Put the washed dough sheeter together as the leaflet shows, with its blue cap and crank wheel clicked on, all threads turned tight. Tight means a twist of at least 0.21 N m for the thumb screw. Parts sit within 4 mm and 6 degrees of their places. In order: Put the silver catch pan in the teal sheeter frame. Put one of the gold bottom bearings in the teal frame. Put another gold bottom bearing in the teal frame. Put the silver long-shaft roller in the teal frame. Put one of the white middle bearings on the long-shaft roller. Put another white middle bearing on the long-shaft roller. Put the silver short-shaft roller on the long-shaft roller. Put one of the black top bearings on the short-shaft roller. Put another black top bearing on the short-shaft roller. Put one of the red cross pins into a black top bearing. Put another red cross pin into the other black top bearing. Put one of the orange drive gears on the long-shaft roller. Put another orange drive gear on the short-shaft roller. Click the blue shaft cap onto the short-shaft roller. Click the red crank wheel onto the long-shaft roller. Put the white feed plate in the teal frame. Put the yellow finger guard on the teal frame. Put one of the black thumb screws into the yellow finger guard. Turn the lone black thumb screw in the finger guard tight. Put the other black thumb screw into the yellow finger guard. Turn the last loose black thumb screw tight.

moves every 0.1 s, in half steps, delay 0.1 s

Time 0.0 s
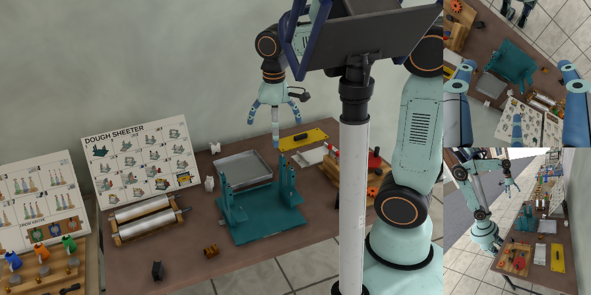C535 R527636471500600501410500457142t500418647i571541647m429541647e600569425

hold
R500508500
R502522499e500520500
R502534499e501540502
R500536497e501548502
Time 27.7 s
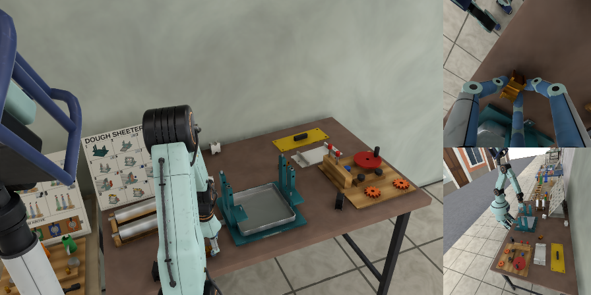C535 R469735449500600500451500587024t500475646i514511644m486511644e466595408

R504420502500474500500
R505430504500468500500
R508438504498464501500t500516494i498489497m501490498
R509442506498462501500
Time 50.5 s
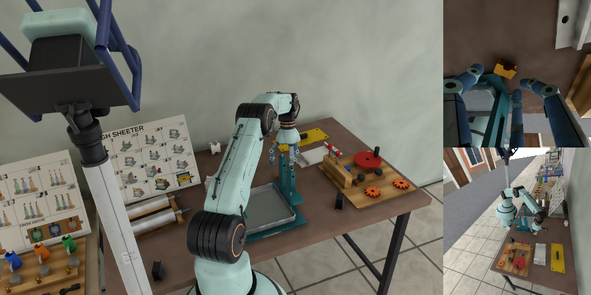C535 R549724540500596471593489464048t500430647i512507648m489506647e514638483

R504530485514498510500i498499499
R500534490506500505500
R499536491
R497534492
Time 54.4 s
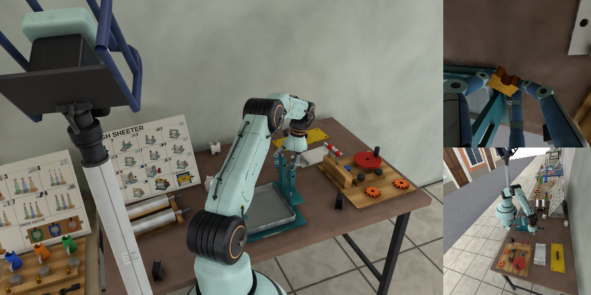C535 R550728536481597484596515476026t500448646i506501646m495502647e520632478

R509498499519480526500
R508500497521480526500
R506500498523482525500
R508498497526484523500
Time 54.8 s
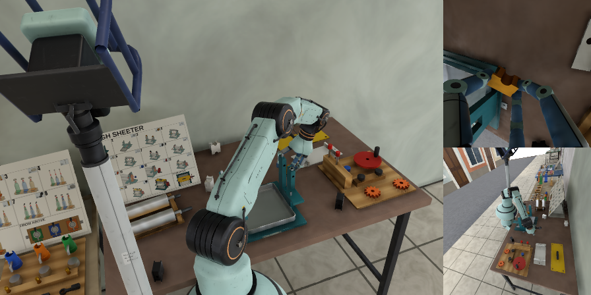C535 R551728535461592494592538497026t500448646i506501646m495502647e526634476

R508498497527484520500
R508500497528484519500
R508500497532486517500
R507500495533488516500
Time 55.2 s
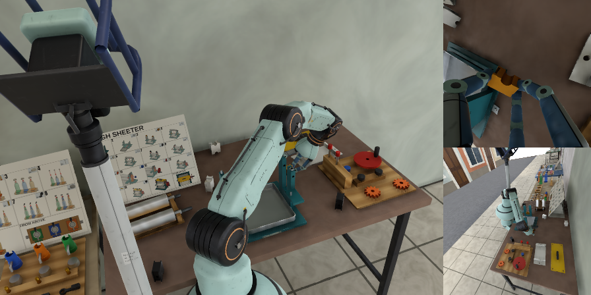C535 R552727535450586505586549515026t500448647i506501646m495502647e532636473

R507498495534490513500
R505500497534490510500
R506500498535492507500
R508500497538492505500
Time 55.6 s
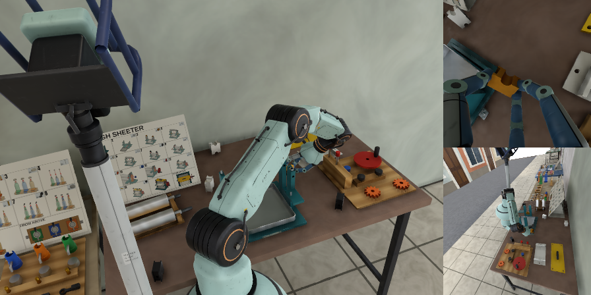C535 R553727535440577523578550537026t500448647i506501646m495501647e536634470

R507498495538494502500
R504500495537496500500
R505500497536498496500
R505500497537500493500
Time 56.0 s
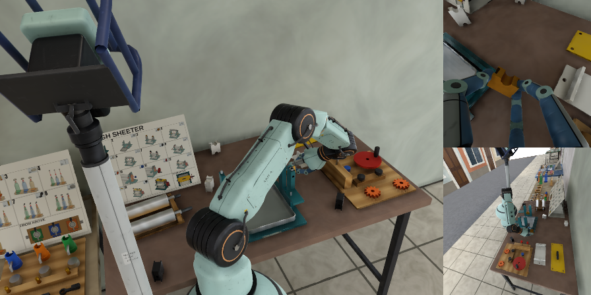C535 R554727535438567541576537553026t500448647i505501646m495501647e539632466

R507498495536500492500
R504500495535500490500
R505500497535502487500
R505500497531504485500
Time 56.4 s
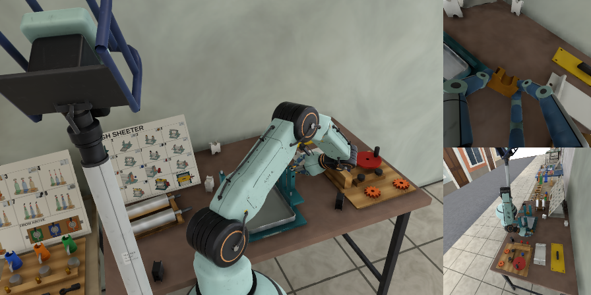C535 R555727535442559557578519560026t500448647i505501646m495501647e540630463

R502500496524506485500
R500500497517504490500
R502500499509502496500
R500500500503500498500
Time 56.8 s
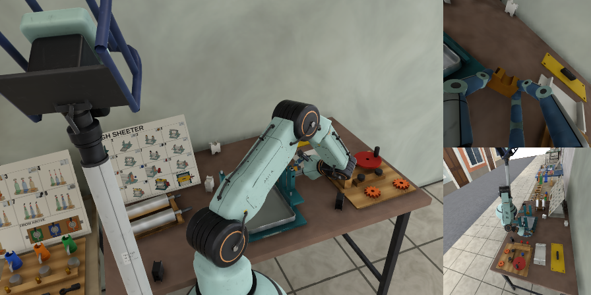C535 R556727534450551570581498559026t500448647i505501646m495501647e540628462

hold
hold
hold
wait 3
R500518500505498504500
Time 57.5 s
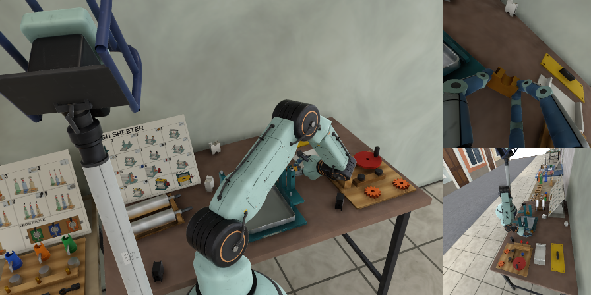C535 R556727535450551570581497559026t500448647i505501646m495501647e540627462

R500536500510496507500
R502540499510496507500
R500536497509498506500
R499526498
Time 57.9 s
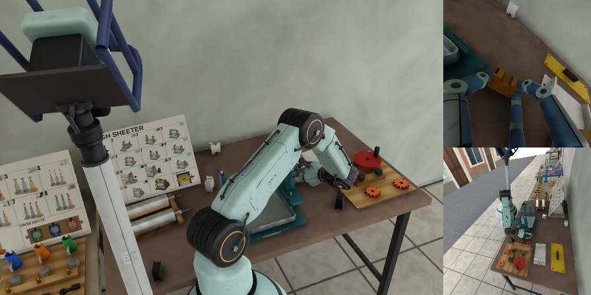C535 R556734535447545572579497561026t500448647i505501646m495501647e544635463

R499518498
R500508500
hold
hold
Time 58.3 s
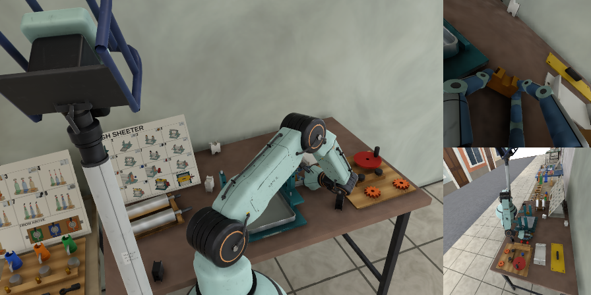C535 R556737534446543572579497561026t500448647i505501646m495501647e546640464

R500502500
R500504500
R500504500
hold
hold
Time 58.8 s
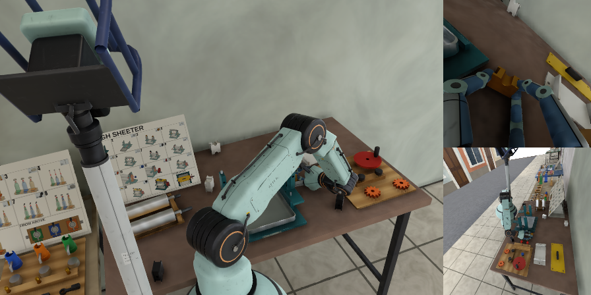C535 R556738534446543572579497561026t500448646i505500646m495501647e546640464

R498504501t500489499i502504500m497503500
Rt500488499i502504501
Rt500488499m498503500
Rt500493500m499503500
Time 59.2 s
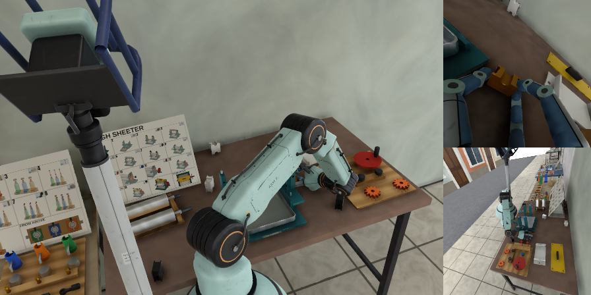C535 R556738534446543572579497561030t500443646i506501646m494502647e546640464

Rt500497501m498503500
Rm497503500
Rt500498501
Rt500497500m496502501
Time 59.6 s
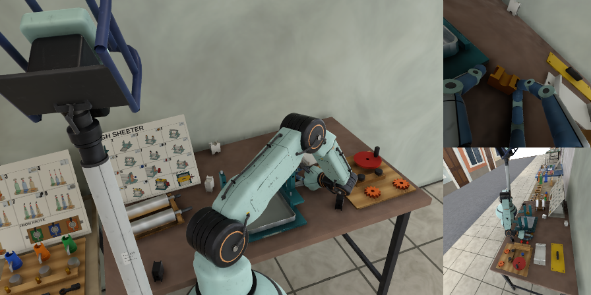C535 R556738534446544572579497561040t500434647i508504647m494505646e546640464

Rt500496500m495501502
Rt500496500m495500502
Rm496498502
Rt500497500m496497502
R501502502t500497500m497496501
R505498504m496496501
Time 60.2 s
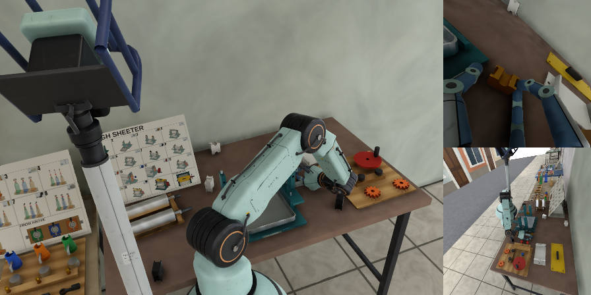C535 R556738535447544572579496561044t500428647i508504647m493504647e546640464

R508492504
R512486496m498500500
R516480488m501503500
R519476479m503503499
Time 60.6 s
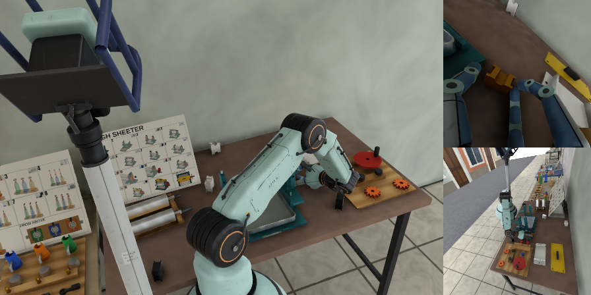C535 R558736535446543572579497561046t500425647i508505647m490501647e546639463

R521474475
R522470469
R524468468
R515478480
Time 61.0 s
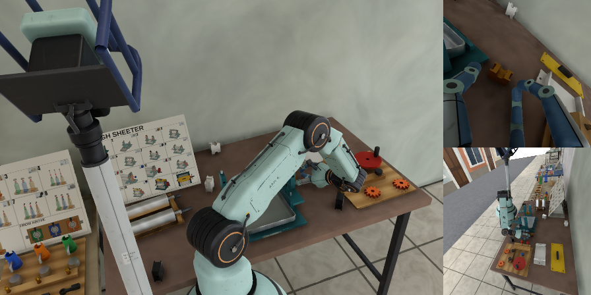C535 R562730529446543572579497561045t500425647i508505647m493503647e548635459

hold
hold
hold
R500490500
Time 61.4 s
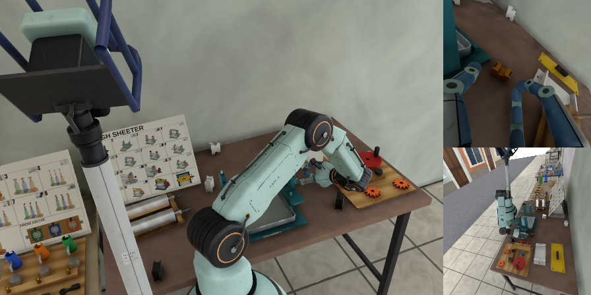C535 R564728527446543572579497561045t500425647i508505647m493503647e548633457

R500482500
R500488500
hold
R500500500
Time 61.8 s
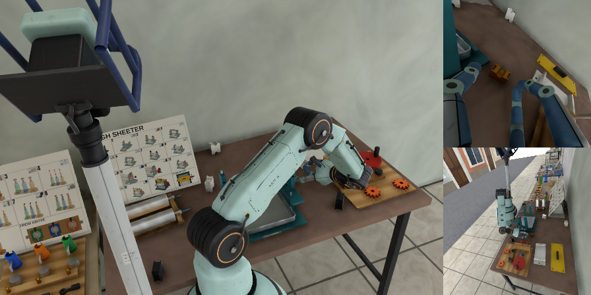C535 R564725527446543572579497561045t500425647i508505647m493503647e548631457

hold
R500498500498500501500t500513500i512507500m488508501
R498486501486500508500t500523500i522512499m478514500
R495476503473500514500t500521500m480512500
R493478505469502515500t500516500
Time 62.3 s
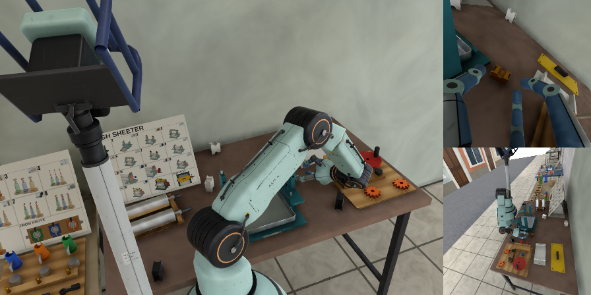C535 R564724527445545570579502561051t500438647i517510647m483510647e547630457

R493488505467504516500t500512500i505503500
R495492503466504514500t500512500
R495492503465504513500t500512500
R493494505465506510500t500503499i496498499m504498499
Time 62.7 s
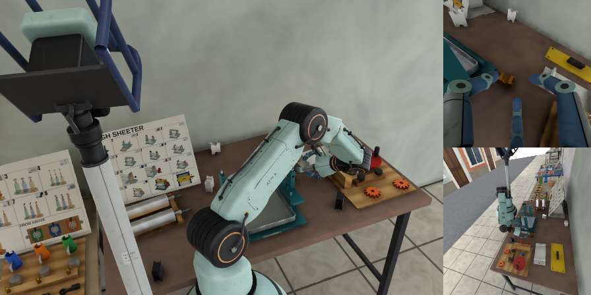C535 R563721527441555559579525555057t500457647i529516646m471517647e544628458

R493496505464508508500t500505500i500501501m500500499
R493496505464510508500t500503500m499500500
R493498505465510506500i502501500
R492498503465510503500
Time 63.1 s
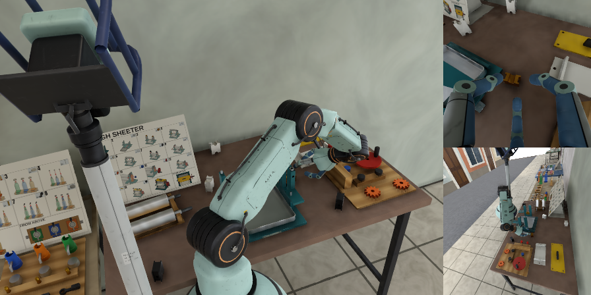C535 R561720528440565547580544541051t500465647i528517647m472516646e542627460

R492498503465512503500
R492498503466514500500
R491500504464516498500
R492498506466518497500
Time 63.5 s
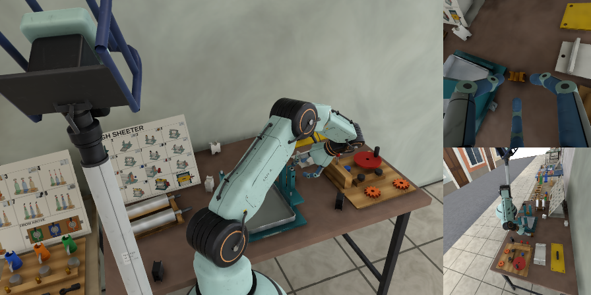C535 R560720528442574534582554520052t500466647i529517646m471516647e538626462

R491500504468518496500
R492500503469518495500
R491500504470520492500
R491500504470520489500
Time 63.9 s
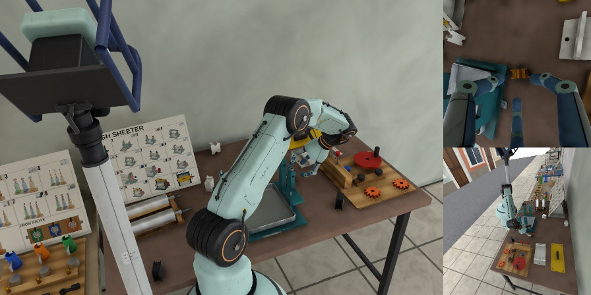C535 R558720529448583522584554495052t500466647i529517646m471516647e534625465

R491502504472522488500
R491502504473524487500
R490502503475524486500
R490500503478524484500
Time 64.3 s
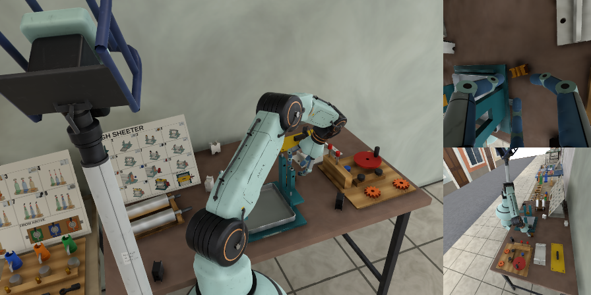C535 R556721529458590512585543470052t500466647i529517646m471516647e529623467

R490502503480526482500
R490502503483528483500
R490502503484528482500
R491502504486528480500
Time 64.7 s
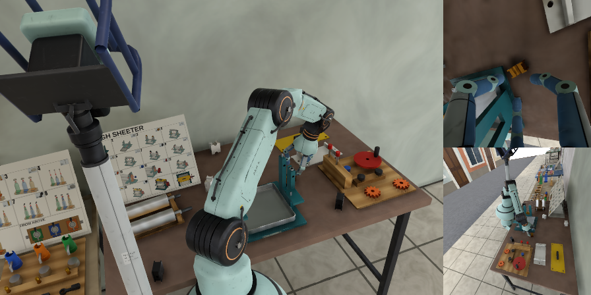C535 R555721530470595505582529450052t500466647i529517646m471516647e523619469

R490502503488530479500
R490504503490530480500
R490504503495528479500
R491504501498528480500
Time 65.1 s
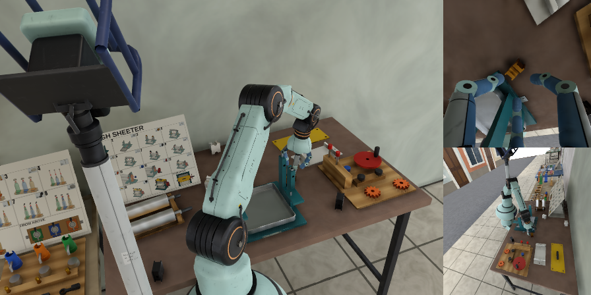C535 R553722530486599500570510429052t500466647i529517646m471516647e517616469

R491502501497524482500
R494502502499516488500
R497502502500510493500
R500500500
